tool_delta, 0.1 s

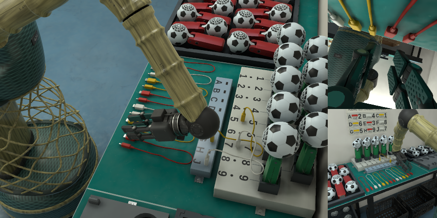R -131 828 715, -85 41 32, -35 0 -94, 32. Camera 889, -4 73 69, 100 5 0

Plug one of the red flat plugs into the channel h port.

R517501508499500500492
